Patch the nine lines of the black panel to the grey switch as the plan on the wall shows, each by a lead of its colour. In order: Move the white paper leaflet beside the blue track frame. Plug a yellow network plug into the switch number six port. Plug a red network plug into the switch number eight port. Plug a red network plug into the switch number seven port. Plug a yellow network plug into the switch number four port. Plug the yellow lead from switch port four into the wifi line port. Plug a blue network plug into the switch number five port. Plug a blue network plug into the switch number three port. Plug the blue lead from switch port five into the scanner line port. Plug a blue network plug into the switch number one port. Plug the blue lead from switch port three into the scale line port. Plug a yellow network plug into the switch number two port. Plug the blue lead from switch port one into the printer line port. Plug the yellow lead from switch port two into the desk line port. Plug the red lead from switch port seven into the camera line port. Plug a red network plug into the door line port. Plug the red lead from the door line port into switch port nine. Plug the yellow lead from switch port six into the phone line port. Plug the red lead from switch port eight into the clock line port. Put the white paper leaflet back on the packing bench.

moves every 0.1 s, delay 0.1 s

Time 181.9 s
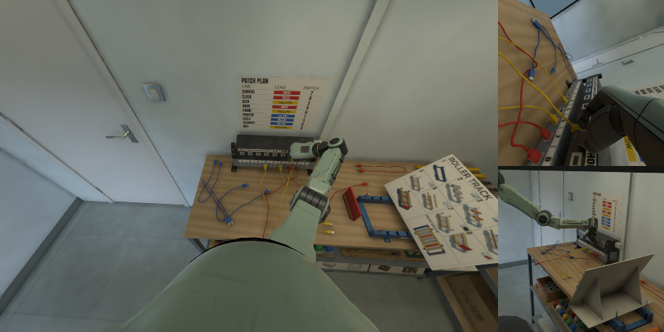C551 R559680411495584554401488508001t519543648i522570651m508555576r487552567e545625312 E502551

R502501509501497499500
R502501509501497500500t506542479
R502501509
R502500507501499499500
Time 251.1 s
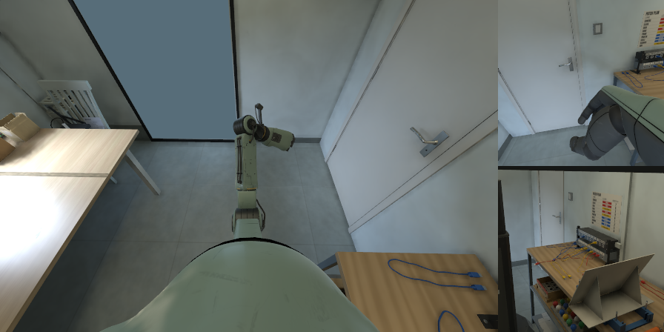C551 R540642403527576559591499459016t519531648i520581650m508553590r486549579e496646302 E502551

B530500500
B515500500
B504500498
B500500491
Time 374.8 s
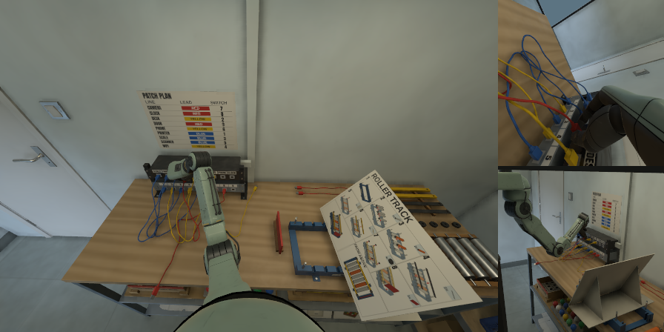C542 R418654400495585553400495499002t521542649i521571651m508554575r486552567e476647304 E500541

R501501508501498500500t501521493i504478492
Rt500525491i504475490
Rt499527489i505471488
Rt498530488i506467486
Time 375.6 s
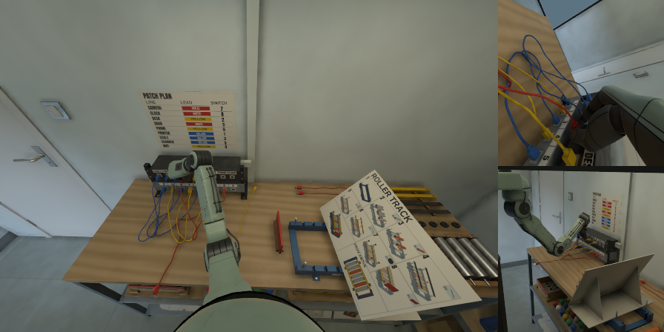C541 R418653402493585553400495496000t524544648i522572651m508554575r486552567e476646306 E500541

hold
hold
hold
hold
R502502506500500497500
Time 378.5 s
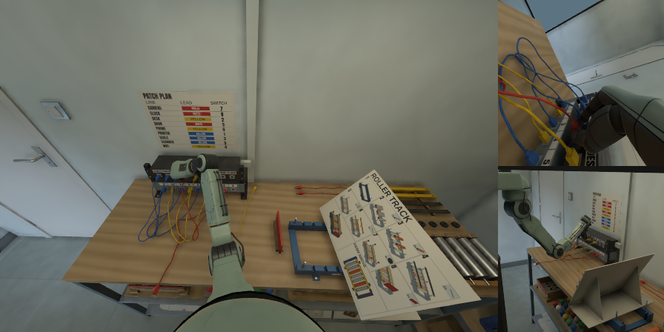C541 R418653402484583553401483496000t522543648i522571651m508555575r486552567e479648304 E500541

R499502507500500494500
R498502507500500488500
R499501507501501491500
R500501507501501496500
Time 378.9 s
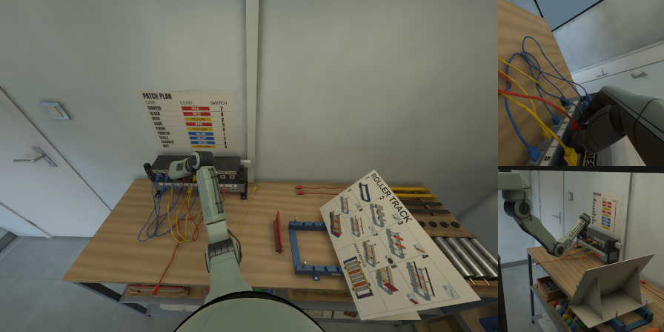C541 R418653402492585553400493496000t522543648i522571651m508555575r486552567e477646306 E500541

R501502506
hold
hold
hold
R500501499
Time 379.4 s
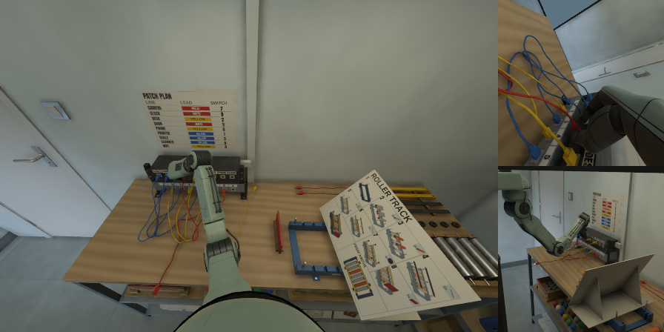C541 R418653401494585553400495497000t522543648i522571651m508555575r486552567e476646306 E500541

R500500492
R499499488
R498497487t509529489i505466484
R499498491t517520495i503477490m500500499r500500499
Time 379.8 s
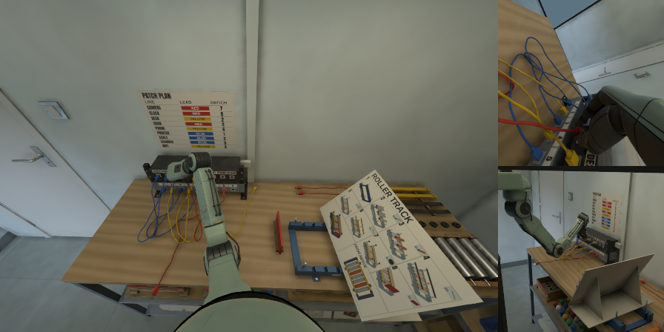C542 R418653398494584553400495497000t505545645i524566650m508554575r486552567e476647302 E500541

Rt522511500i500494498
Rt521502503i498508505
Rt510496503m500499500
Rt510497503m500499501r500500501
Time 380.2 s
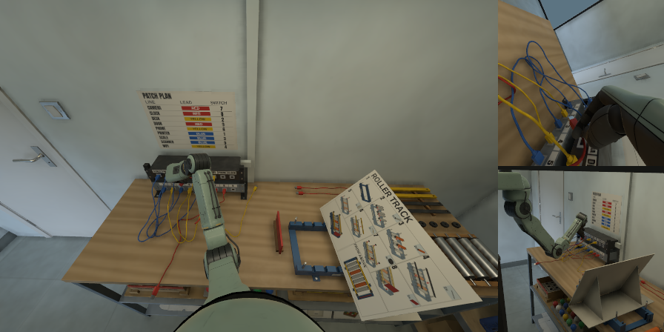C542 R418653396494584553400495497000t511562641i526542640m508555575r486552566e476648302 E500541

R500499499t509502501i499504503
Rt508484507i496521510m500498515r500496514
Rt508488507i497517509r500496513
Rt508492505i497514506
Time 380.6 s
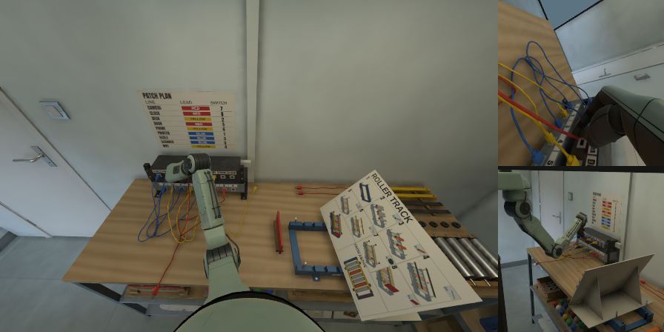C542 R418653396494584553400495497000t511559643i525546643m508553579r486550570e476648302 E500541

Rt509495504i498510504
Rt509497504
Rt510505499i501495498m500500498r500500498
Rt510493503i498511504m500500496r500501497
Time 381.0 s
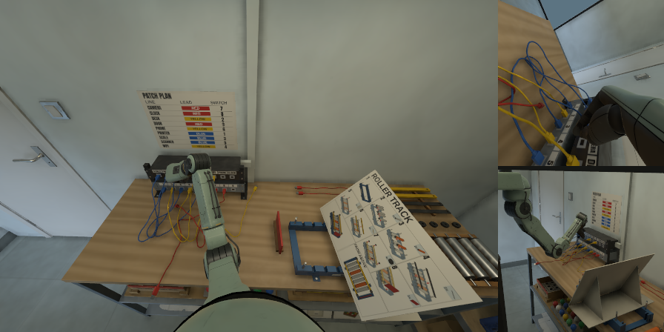C542 R418653396494584553400495497000t510558646i524551647m508553590r486548580e476648302 E500541

Rt509492502i499512504m500499498r500500499
Rt508492503m500499500
Rm500499502r500500502
Rt507497502i500508504m500500499r500500499
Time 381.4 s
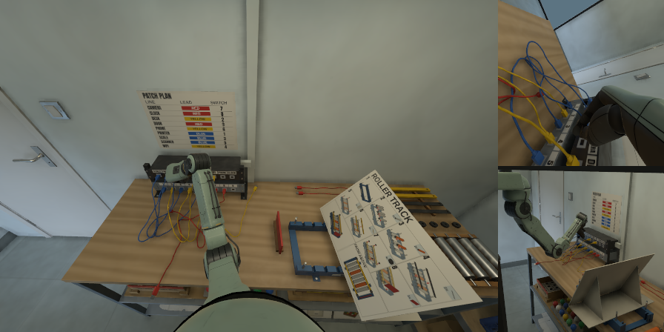C542 R418653396494584553400495497000t510557645i525551646m508552588r486548578e476648302 E500541

R499498496t507496502i501509504
R498494485499502501500t506488503i501516505m500500499r500500499
R498491477498505502500t505478503i500524505m500500502r500500502
R498493478497508503500t504475502i500524503
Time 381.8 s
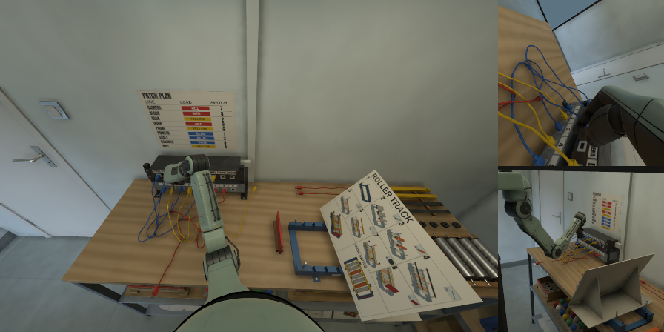C542 R417651391495585553400494499000t512554646i526557648m508553587r486548577e476649300 E500541

R497497482495511505500t503483501i498518501
R496500488494514506500t502493500
R496502493494516506500i498504500
R495503495494516506500t502499500i498501499
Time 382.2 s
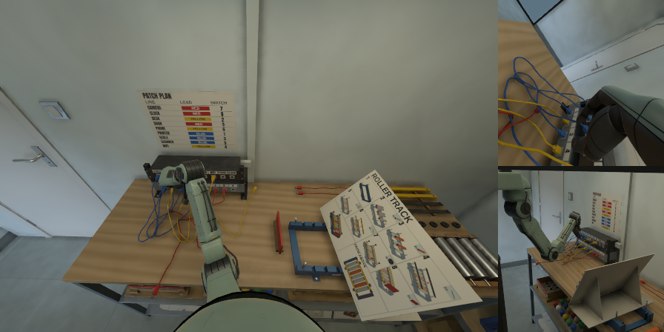C542 R416650384497588547403487518015t517532648i524581651m508553589r486548579e475653294 E500541

R495504495494516507500i497500499
R496503495494516507500t501500501
R497503493494516507500
R497504492494516506500
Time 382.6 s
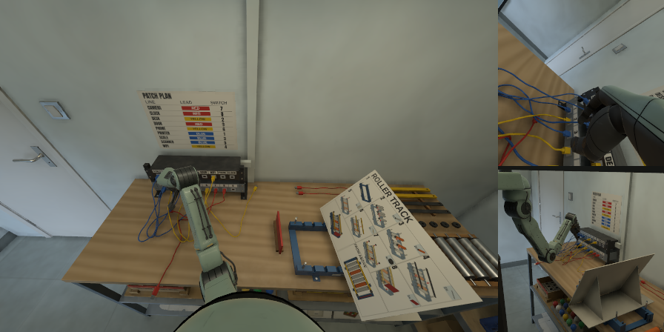C542 R414652382498592539412480543016t518532648i521581650m508553589r486548579e474656290 E500541

R497504491494516506500t501500500
R497504491494516506500t501500500
R497505492494516506500
R497505494494516506500
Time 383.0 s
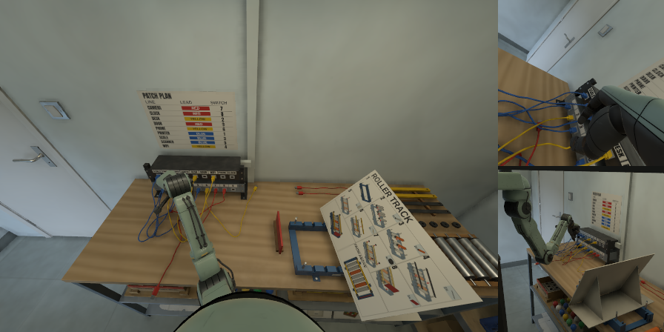C542 R413654378498595530428478565016t519532649i521581650m508553589r486548579e473658285 E500541

R498506495494516507500
R498507495494516507500
R497508496494516507500
R497509496495516507500
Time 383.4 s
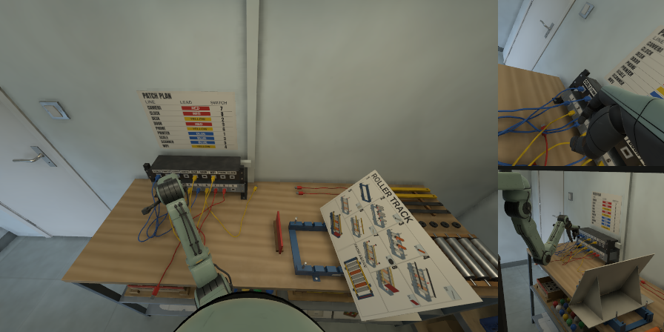C542 R412657375494597522449478583016t519532649i521581650m508553589r486548579e472659282 E500541

R497510497495516506500
R497511498495516507500
R497512499496516507500
R498513499496516507500
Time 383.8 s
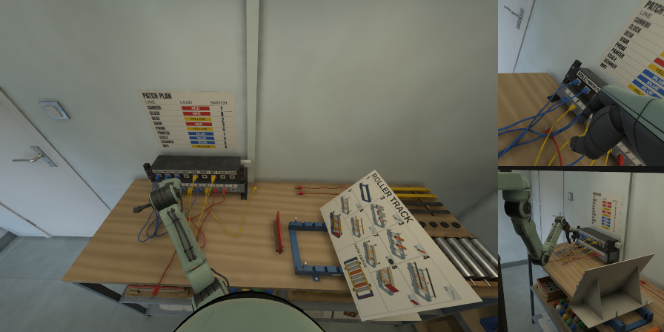C542 R410661374488598517474480594016t519532649i521581650m508553589r486548579e471660279 E500541

R497512499495516507500
R498509500495517506500
R498507500495517506500
R498507500494516506500
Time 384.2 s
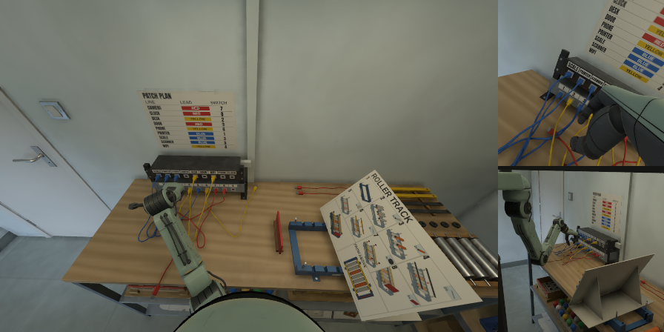C542 R409666373481597514500486599016t519532649i521581650m508553589r486548579e469660278 E500541

R499506501494516506500
R498507502495516506500
R498511502496515505500
R498518503497513504500
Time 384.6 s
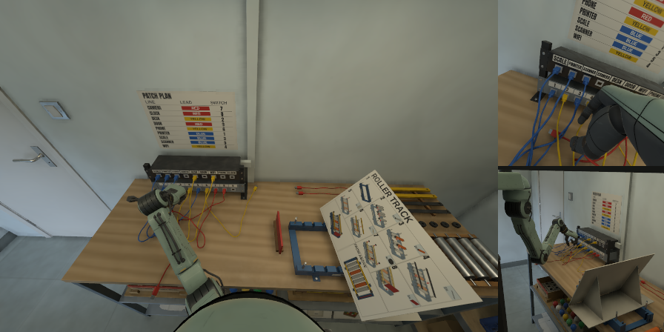C542 R407670374475596511525496597016t519532649i521581650m508553589r486548579e466659279 E500541

R499522504497510503500
R500522504
R500517504500502500500
R500509501
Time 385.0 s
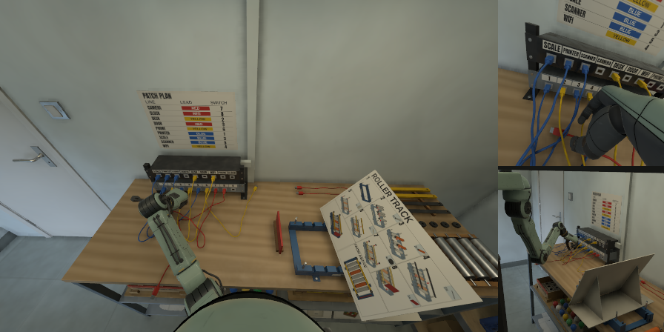C542 R407679375473596511537500593016t519532649i521581650m508553589r486548579e466659279 E500541

R500502500
hold
hold
R500502499504498500500i499500500
R500504498509496499500t501506499i500494499m500500499r500500499
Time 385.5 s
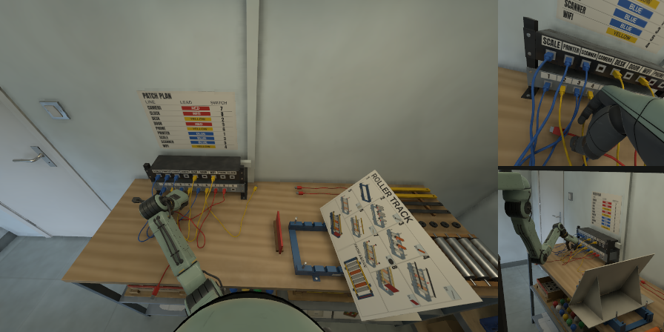C542 R407680376473596511538500593016t519532649i521581650m508553589r486548579e466659278 E500541

R500507497513494498500t500501500i499499500m500500501r500500501
R500508497515493498500t501505499i501495499m499500500r501500500
R501509497516493498500t500499500i500501500m500500501r500500501
R501509498516493498500
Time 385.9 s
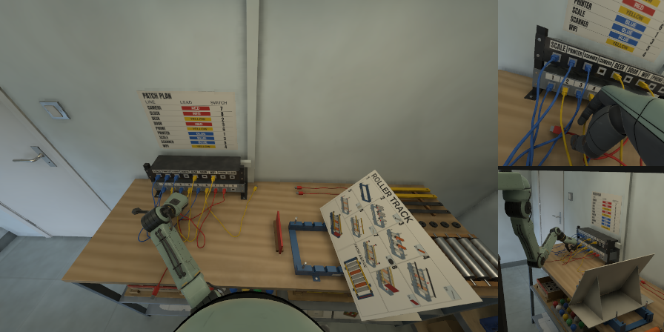C542 R407682375474593526529482594011t520535648i521578650m508553589r487548580e471663270 E500541

R499508498514494498500
R498507498511495499500
R498506499507497500500
R497505501504498500500
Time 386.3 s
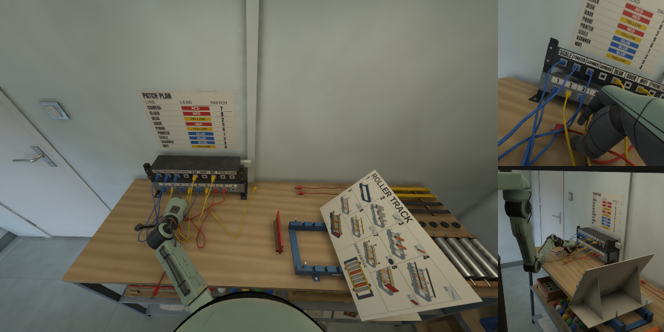C542 R407686375474587542520462591012t519534648i521578650m508553590r486548580e477667262 E500541

R493504502502499500500
R490504504
R489504504
R489504504
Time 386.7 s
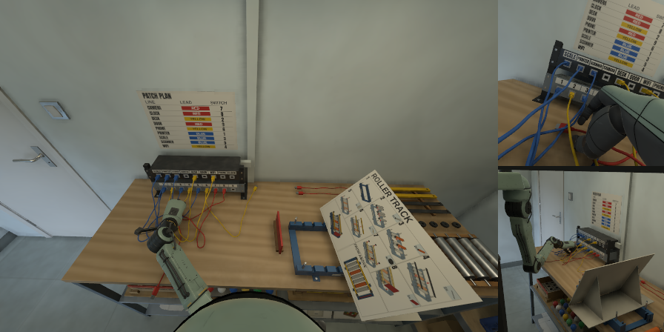C542 R404687376473585545518459589012t519534648i521578650m508553590r486548580e477667262 E500541

R488503504
R489503504
R494502502
R498500501i500500501
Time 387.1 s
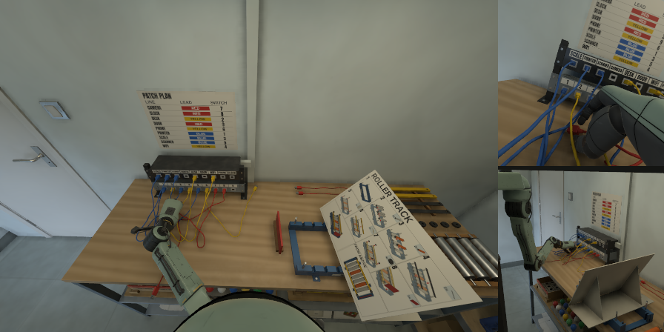C542 R399689378473585545518459589013t519534648i521579650m508553590r486548580e473665265 E500541

hold
hold
hold
R499501500499503498500
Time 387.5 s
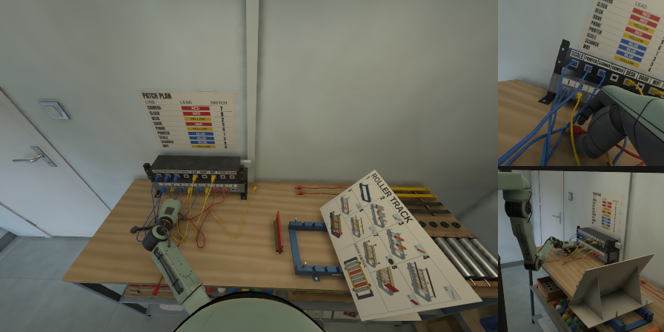C542 R398689378473585545518459589013t519534648i521579651m508553590r486548580e473665265 E500541

R498501500499506495500
R497501501498507494500i500499499
R497501501498506494500t500499501
R498501501499504496500i499500499
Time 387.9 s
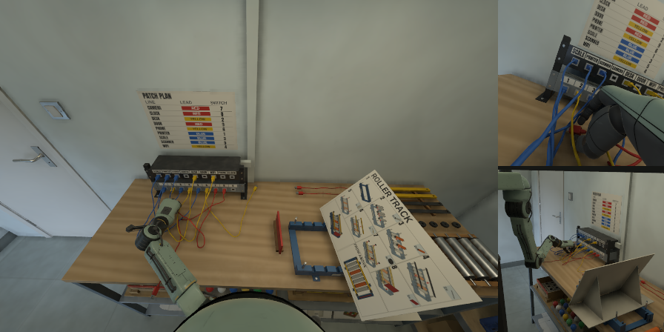C542 R398689379482588545523459588012t519535648i521578650m508553590r486548580e469664267 E500541

R498501501499503498500t500498501
hold
hold
hold
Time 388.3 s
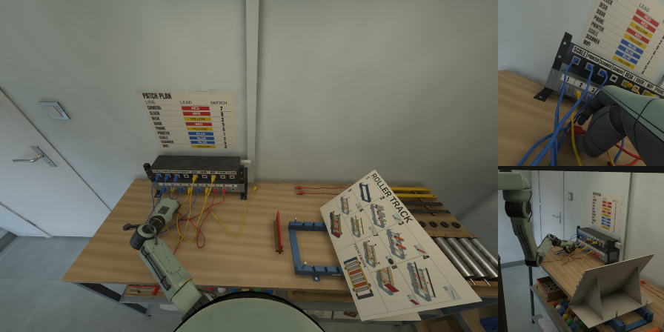C542 R397689379486589544525460588011t519535649i520578650m508553590r486548580e466662269 E500541

Rt500500501
Rt500504500i500497500
Rt500505500i500497501
Rt500506500
Ri501495500
Rt500505500i501493500
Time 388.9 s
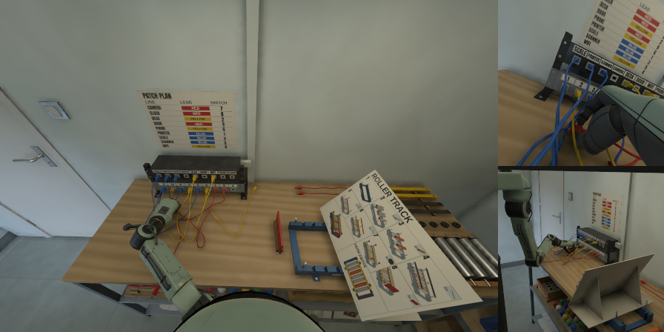C542 R398690379486589544525460588006t519540649i521576651m508553590r486548580e466662269 E500541

R500500500t500505500i501493500
Rt501514496i502486496m500500498r500500498
Rt503528490i505472489m500499496r500500496
Rt504539483i507462482
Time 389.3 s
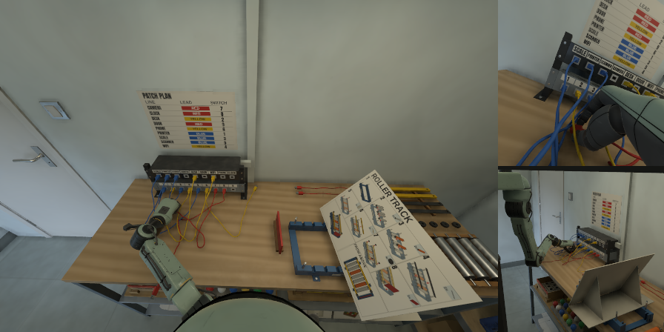C542 R398690379486589544525460588001t519542650i521573651m508553589r486548580e466662269 E500541

Rm500500496r500500496
Rt505537483m500500496r500500497
Rm500500496r500500497
Rm500500496r500501497
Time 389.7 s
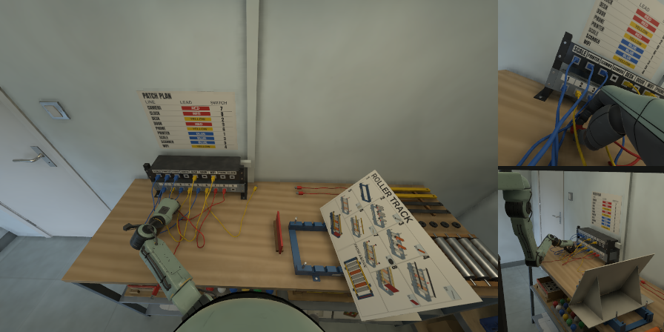C542 R397690379486589544525460588000t517545649i522572651m508552584r486548574e466662269 E500541

R501500500
R503499499497502502500m500500496r500501497
R506497498494505505500
R509494497491507508500m500501497r500501497
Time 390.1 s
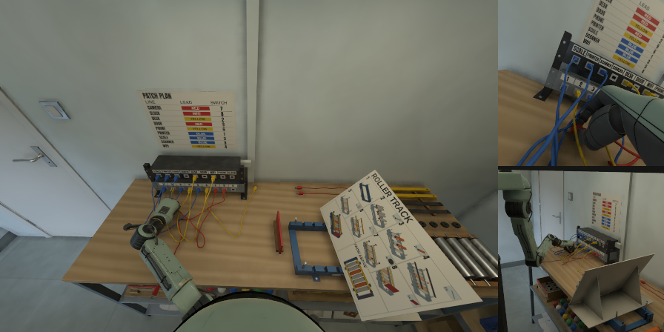C542 R398690379486589543527462588000t517545649i522572651m508552579r486550571e466662269 E500541

R511492497489508510500
R511492497488509511500
R511492497488509511500m500501499r500501499
R510491497489508510500
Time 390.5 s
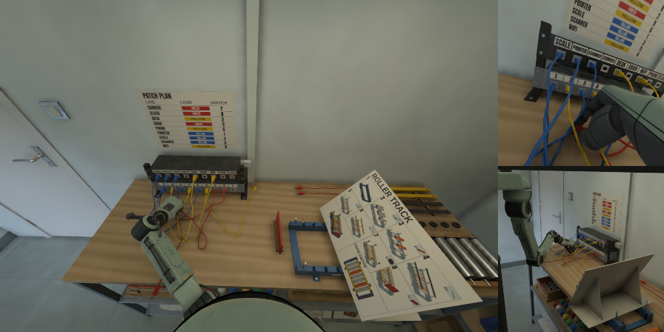C542 R402687377477592531542480589000t515545649i522572651m508553577r486550568e466662271 E500541

R510489496491507508500
R509487495493505505500
R509485495496503503500
R511476492
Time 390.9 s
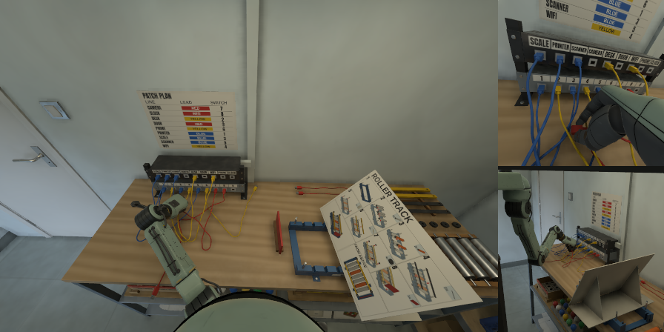C542 R406682374468592522552498585000t515545649i522572651m508554576r486551567e467661274 E500541

R513469489
R511471490
R507479492
R503489496
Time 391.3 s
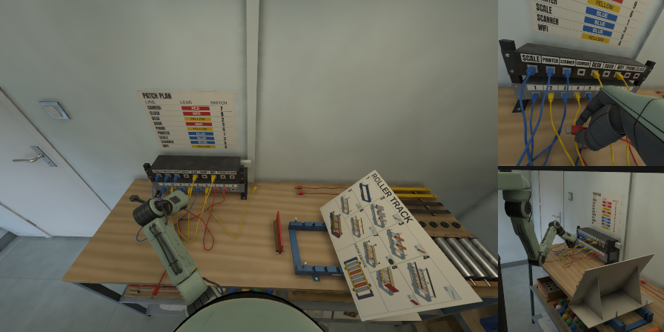C542 R411671370467592521553500585000t514545648i522572651m508554576r486551567e467661274 E500541

hold
hold
hold
R500491499500502501500t509533486i505465484
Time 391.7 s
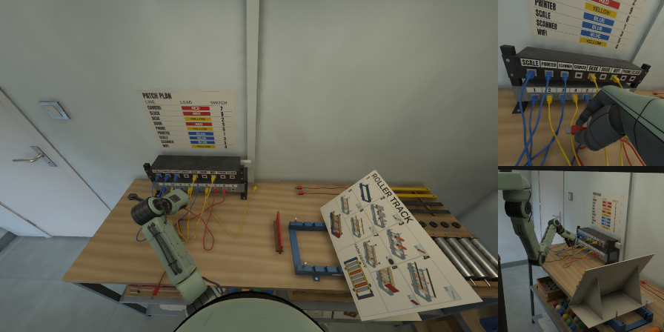C542 R412668369467592521553500585000t514545648i522572651m508554576r486551567e467661274 E500541

R500483498502506504500t508528488i504470487
R501482497503510506500t508525490i504473489
R502484497504512508500t507522492i502476491
R502485499506514508500t507519493i496478491
